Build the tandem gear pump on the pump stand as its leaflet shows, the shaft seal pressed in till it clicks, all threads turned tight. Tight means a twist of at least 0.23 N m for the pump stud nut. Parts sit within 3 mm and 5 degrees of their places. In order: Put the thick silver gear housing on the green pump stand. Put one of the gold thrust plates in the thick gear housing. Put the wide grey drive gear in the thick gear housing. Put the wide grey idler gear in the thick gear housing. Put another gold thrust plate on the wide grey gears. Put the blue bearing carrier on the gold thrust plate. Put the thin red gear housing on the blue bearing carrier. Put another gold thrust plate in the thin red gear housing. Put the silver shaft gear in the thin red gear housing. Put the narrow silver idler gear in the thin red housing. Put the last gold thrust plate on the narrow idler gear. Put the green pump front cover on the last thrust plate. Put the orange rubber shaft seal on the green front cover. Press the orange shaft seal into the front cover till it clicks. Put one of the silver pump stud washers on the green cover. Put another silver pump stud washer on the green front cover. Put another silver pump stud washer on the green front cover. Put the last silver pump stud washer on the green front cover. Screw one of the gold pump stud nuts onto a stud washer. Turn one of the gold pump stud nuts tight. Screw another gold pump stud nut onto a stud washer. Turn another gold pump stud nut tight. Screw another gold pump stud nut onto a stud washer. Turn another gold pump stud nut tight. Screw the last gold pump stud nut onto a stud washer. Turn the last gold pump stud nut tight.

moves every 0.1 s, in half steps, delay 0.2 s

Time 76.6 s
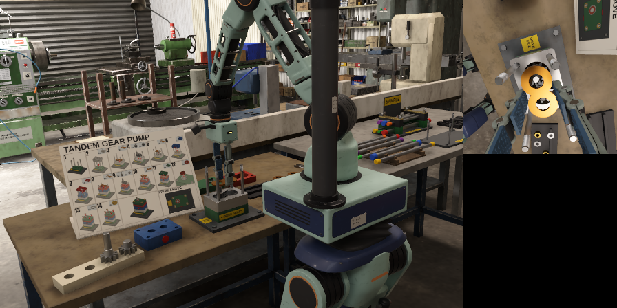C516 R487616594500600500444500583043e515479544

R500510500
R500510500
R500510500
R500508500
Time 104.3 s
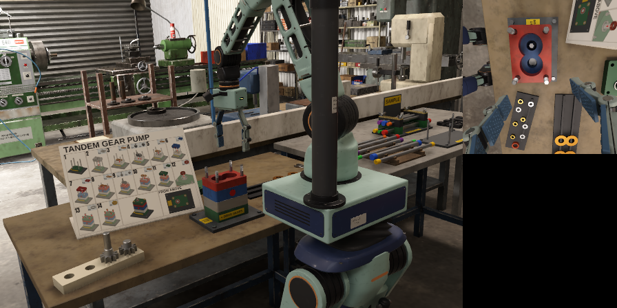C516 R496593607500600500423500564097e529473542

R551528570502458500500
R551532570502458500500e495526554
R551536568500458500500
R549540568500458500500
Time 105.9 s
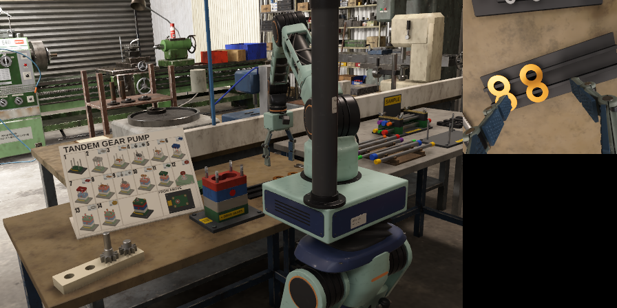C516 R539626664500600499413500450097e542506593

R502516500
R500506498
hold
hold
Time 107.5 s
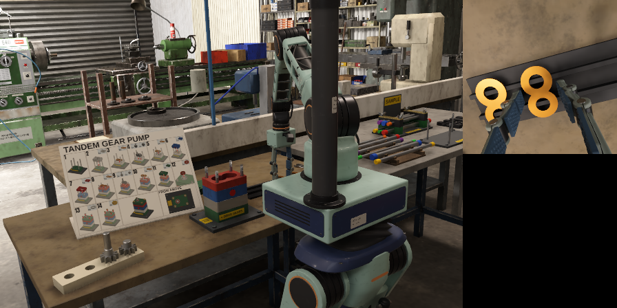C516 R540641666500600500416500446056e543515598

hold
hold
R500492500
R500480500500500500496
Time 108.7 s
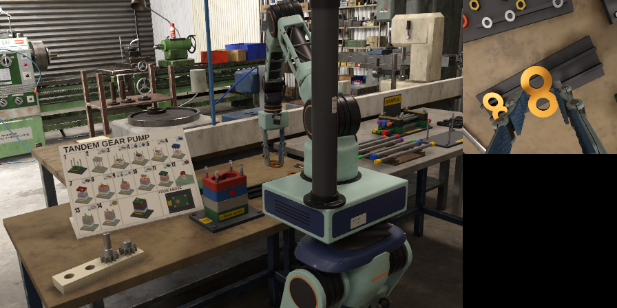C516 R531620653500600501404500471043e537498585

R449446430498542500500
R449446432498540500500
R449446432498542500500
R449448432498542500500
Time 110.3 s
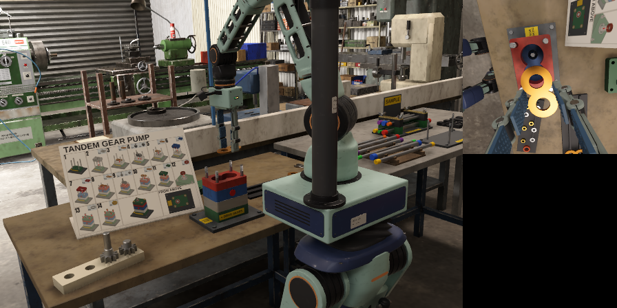C516 R492590600500600501433500575043e530472538

R479552470500518500500
R485572483
R495570493500504500500
R500552500
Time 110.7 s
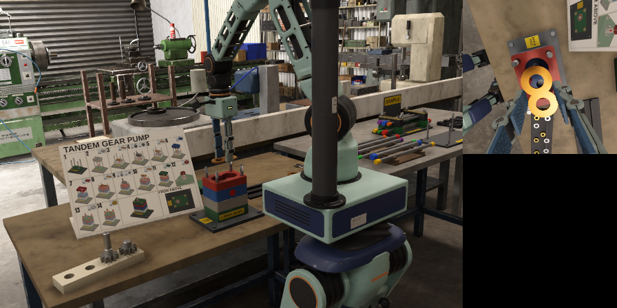C516 R488599595500600500443500582043e526473537

R500528500
R500510498
hold
R500498500
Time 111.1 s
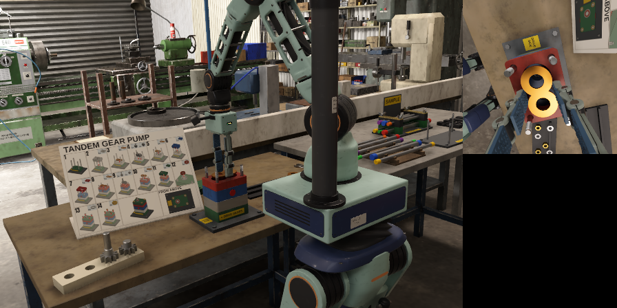C516 R487609594500600500444500583043e520476541

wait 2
R498500502
R498504502
R500508500
R500508500
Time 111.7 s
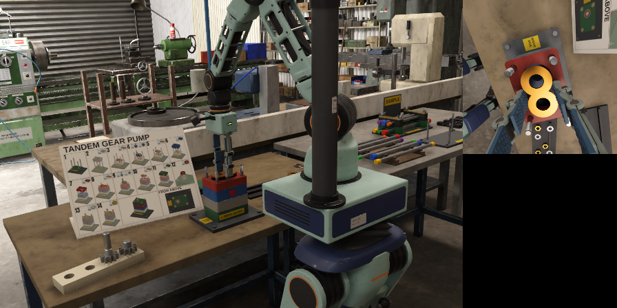C516 R487609594500600500444500583043e520476541

hold
hold
hold
hold
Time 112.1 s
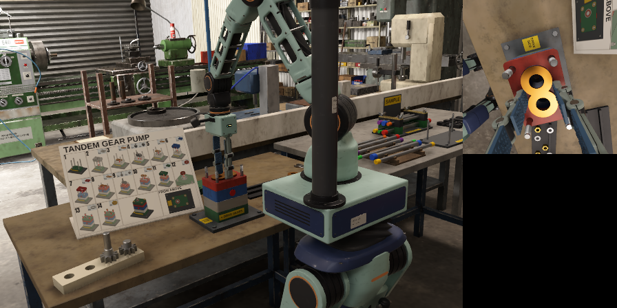C516 R487610594500600500444500583043e519477542

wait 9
R500500500500498500510
hold
R500498500500500500500
hold
R500492500
R500482500
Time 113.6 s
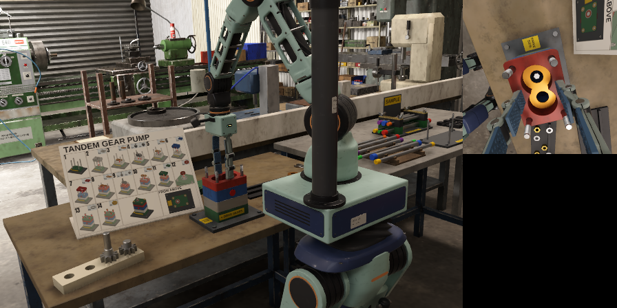C516 R487610594500600500443500582053e519477542

R500460500
R500434500
R492424490
R478430476
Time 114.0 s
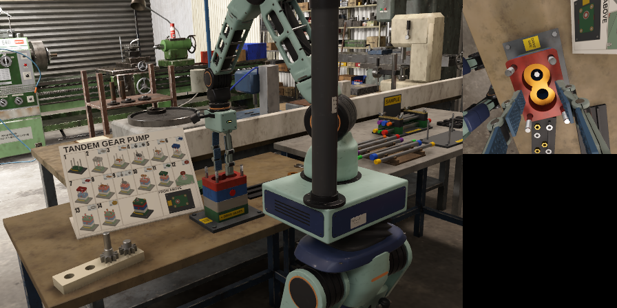C516 R487605595500600500443500582053e521475540

R469450468
R471478470500498498500
R474496477
R475500479
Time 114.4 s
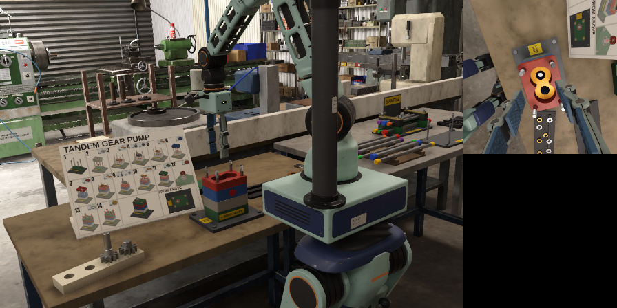C516 R483591590500600501443499582053e529471534

R469500470498498500500
R451504453
R432508435500496500500
R420510423502494500500
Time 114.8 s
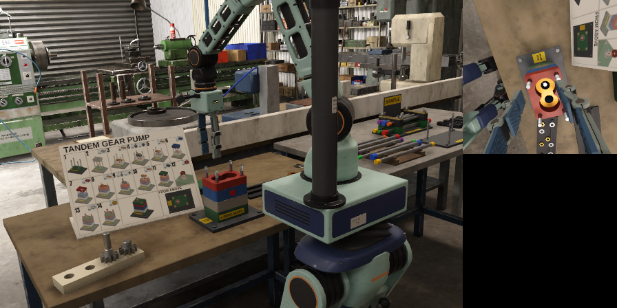C516 R477590585501600500442500582053e527471532

R413514418500494502500e460514473
R413518418
R413522418500496502500
R413526416500496502500
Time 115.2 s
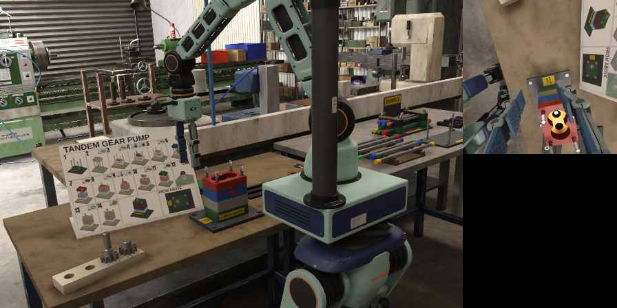C516 R460592569501600501439500579053e520474528

R413528416500494502500
R415528420
R413530418500496502500
R415530418500494502500
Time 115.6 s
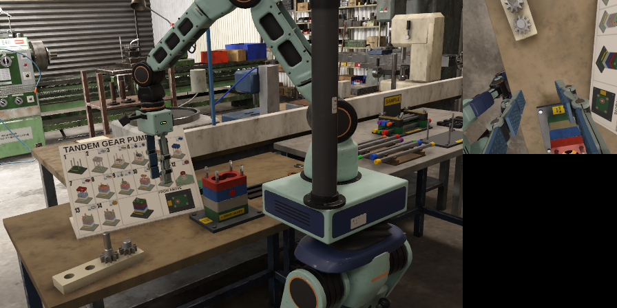C516 R442598551501600501437500577053e509479522

R417528418
R420528423500496502500
R429540433
R448556450500496502500
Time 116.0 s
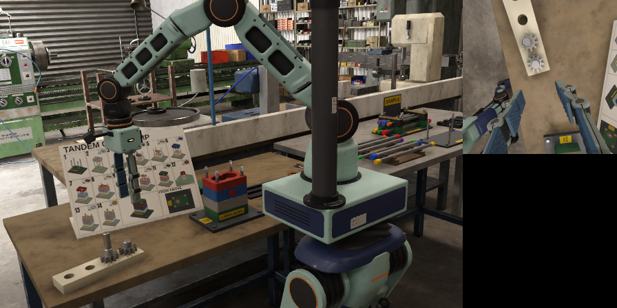C516 R423604533501600501434500575053e496489516

R467560470
R486546487
R496526497
R500510502
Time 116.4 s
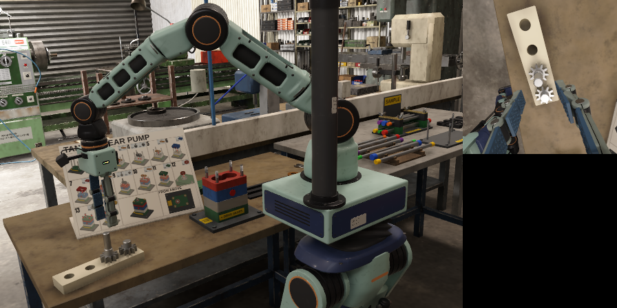C516 R411615522501600501432500574053e485500511

hold
hold
hold
R501508496500500500480
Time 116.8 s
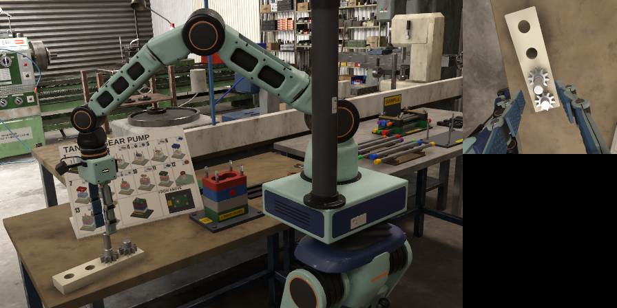C516 R410618521500600501432499574053e484502511

R501518494
R501528494
R500532498
R502534500
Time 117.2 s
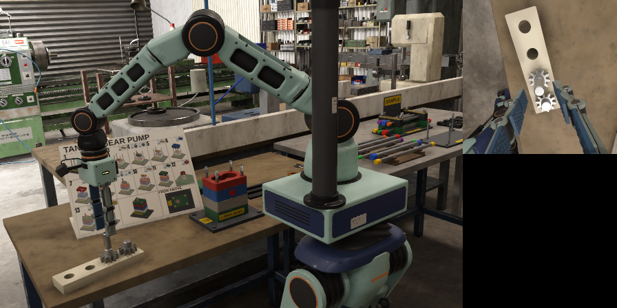C516 R410620521500600501432499574040e484503511

R500534502
R500534500
R500534500
R500528500
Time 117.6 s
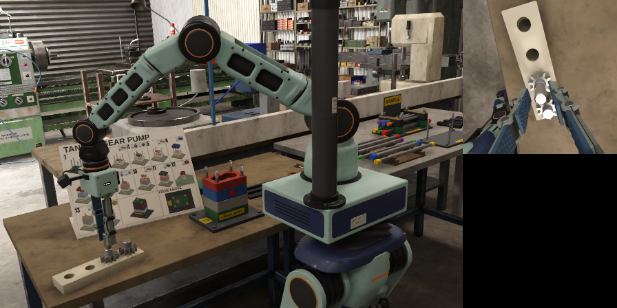C516 R411627521500600501432500574033e481506511

R500522500
R500514500
hold
R500498500498500500500
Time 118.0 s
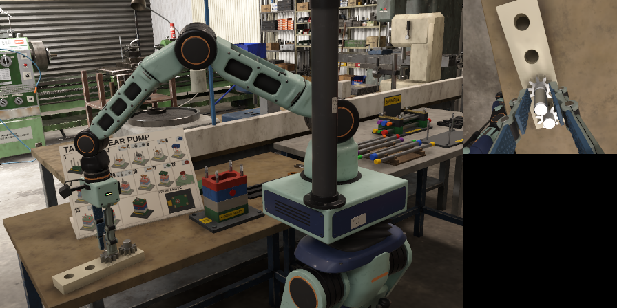C516 R411634521500600501432500574033e479510511

hold
hold
R500500500500500500477
hold
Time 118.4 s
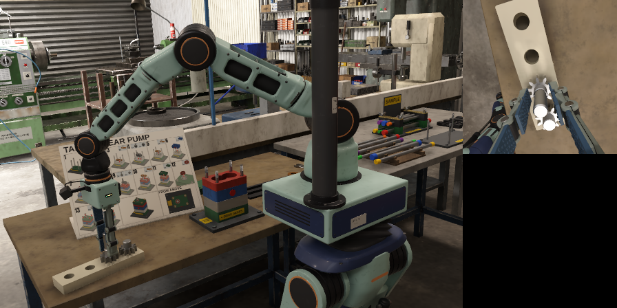C516 R411634521500600500432500574033e479510511

hold
hold
hold
hold
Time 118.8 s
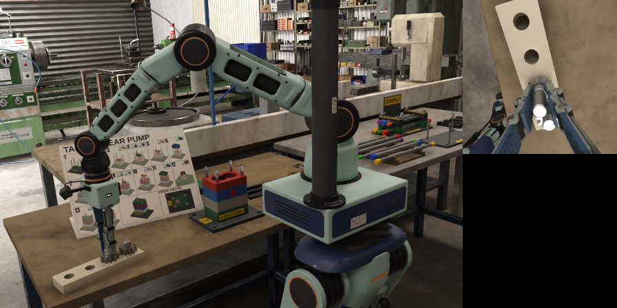C516 R410634521500600500432500574021e479510511

R500498500
R500488500
R500478500
R500474500
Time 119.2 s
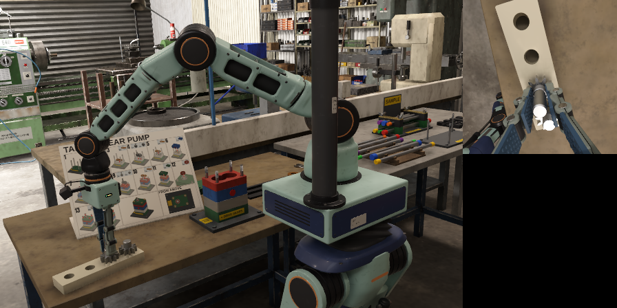C516 R411634521500600500432500574021e479510511

R502474500
R504464503
R507450507
R524434525
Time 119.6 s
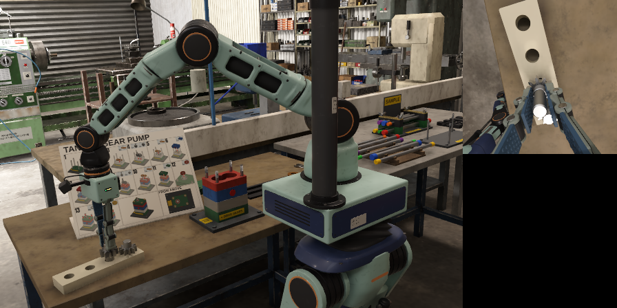C516 R411630521500600500432500574020e480507511

R541424542500502500500
R561426559500504500500
R571436569500504498500
R576440574500504498500
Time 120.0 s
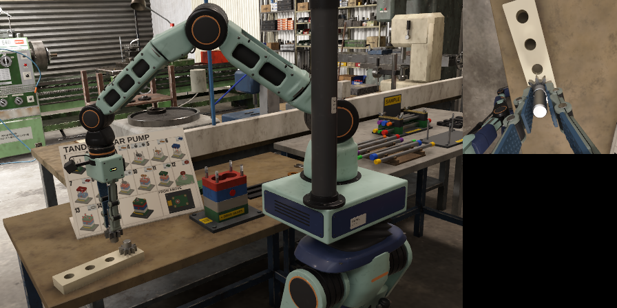C516 R416616526500600500433500574020e488497513

R576440574500504498500
R576440574500504498500
R576440576500506498500
R576440574
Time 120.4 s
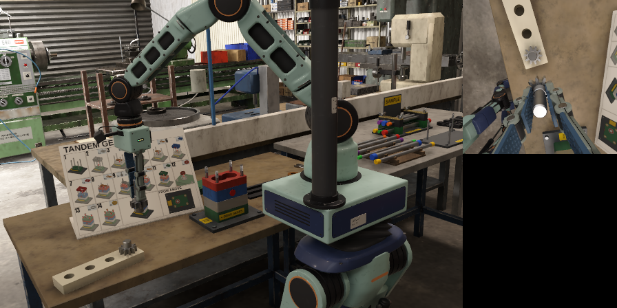C516 R432603541499600500435499576020e502484519

R578442577500504498500
R580446579500504498500
R580452579500506498500
R581460581500506498500
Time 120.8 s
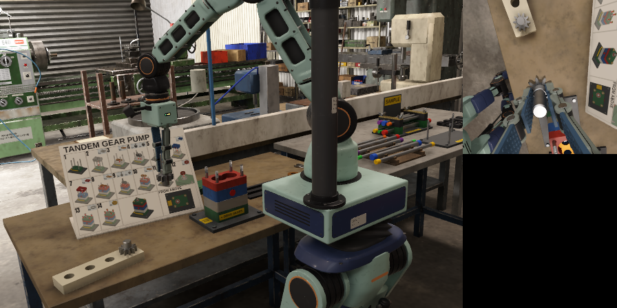C516 R449590557499600500438499578020e517475524

R583468582
R575480572500504500500
R562488562
R543494542500502498500
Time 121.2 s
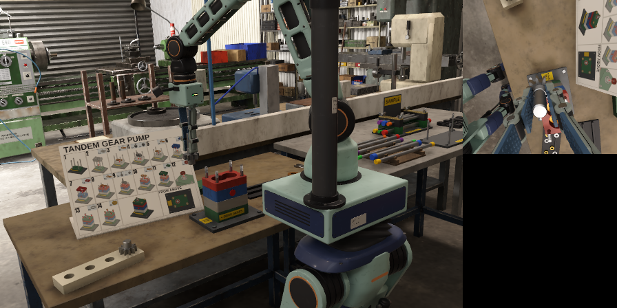C516 R467582575500600500440500580020e528471528

R528498527500502498500
R521502522
R522508524
R528528527500502500500
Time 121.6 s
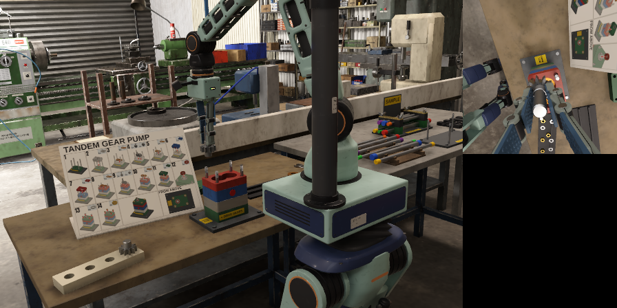C516 R477580585500600500442500582020e532470530

R528552527
R517568517
R507572507
R500558500
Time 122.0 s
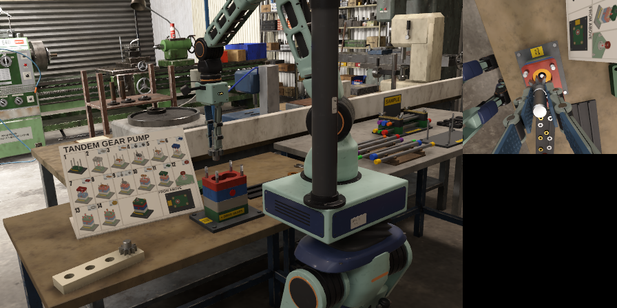C516 R482587590500600500443500582020e530471533

R498540500
R500528498
R500520500
R502510500
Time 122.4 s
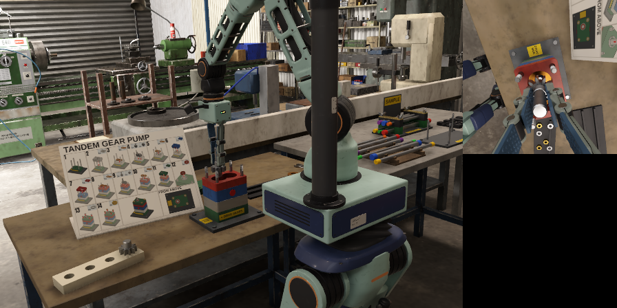C516 R483600591500600500443500582020e523474537

hold
R500498498
hold
R500498500
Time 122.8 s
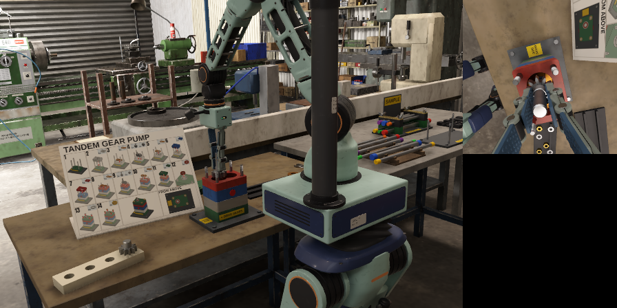C516 R483603591500600500443500582020e521475538

hold
R500498500500502500500
R498500500500504500500
R498502500500504500500
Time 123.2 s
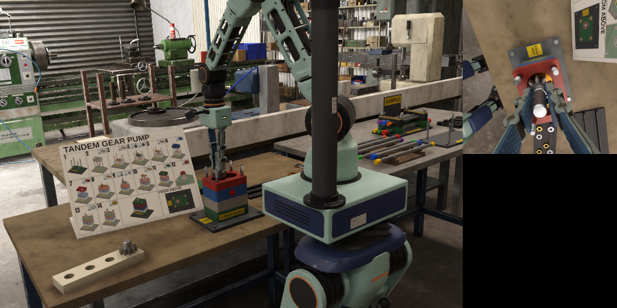C516 R483603591500600500443500582020e521475538

R498506502
R500508500
R500508500
R500508500
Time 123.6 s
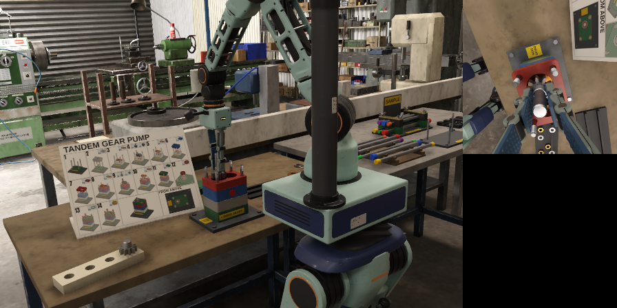C516 R483604591500600500445500584020e520475538

R500508500
R500508500
R500508500
R500508500
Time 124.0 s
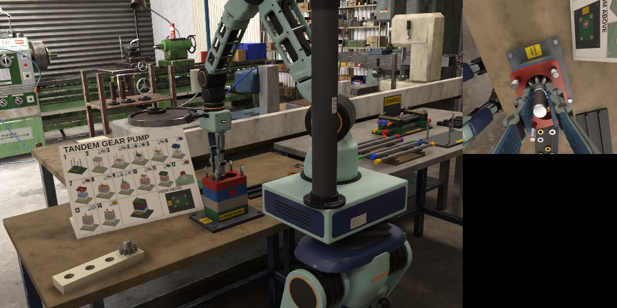C516 R483606591500600500445500584020e519476539

R500508498
R500508498
R500510500
R500506500
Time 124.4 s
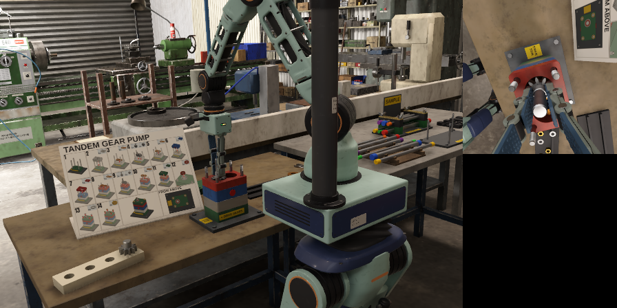C516 R483609591500600500445500584020e518477540

R500502500
hold
hold
R500502500500500500512
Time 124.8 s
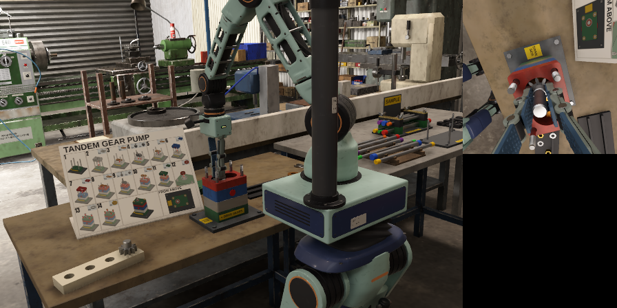C516 R483610591500600500445500583020e517478540

hold
hold
hold
R500494500
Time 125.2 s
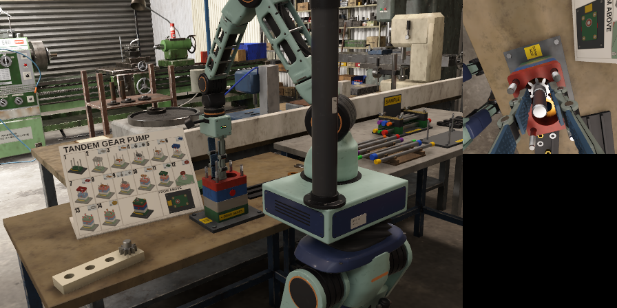C516 R483610591500600500445500583033e517478540

R500482500
R500460500
R500432500
R500416498
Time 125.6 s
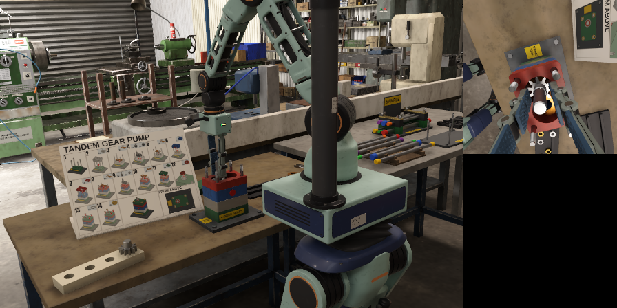C516 R483608591500600500445500584033e518477540

R497416495
R486428487
R474450477500502500500
R472474473
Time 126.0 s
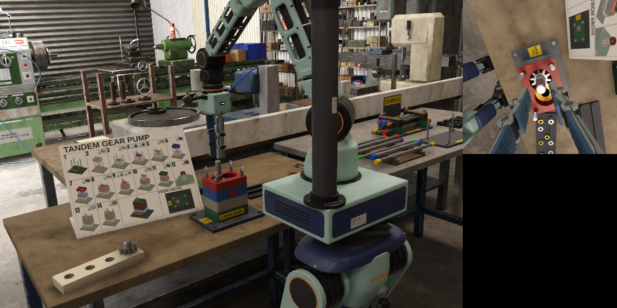C516 R482590591499600500445500583033e527472534

R477488480500502498500
R479498480
R472504473498502500500
R457508458500504502500
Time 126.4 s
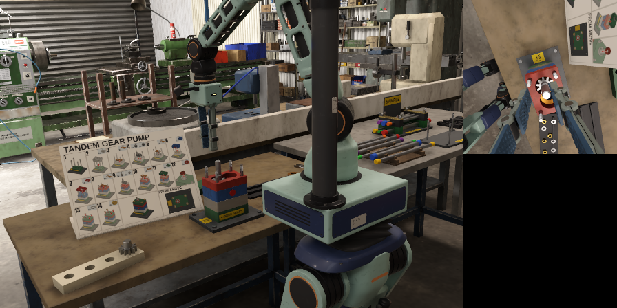C516 R477585586500600501446500584033e530471531

R439512441500506500500
R427520428500506500500
R420530423500504500500
R422540423500504500500e445520476
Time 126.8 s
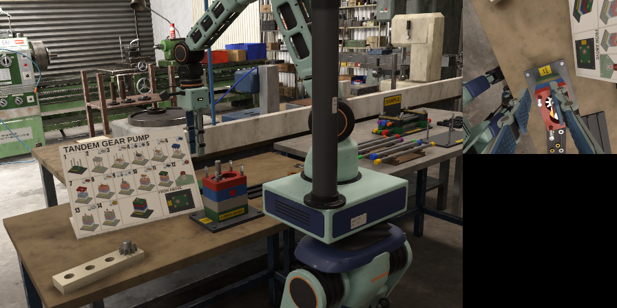C516 R466587575500600500449500586033e526471529

R422548425500506502500e439526475
R425552428500506502500e439530477
R427552428500506502500
R425554428500504502500
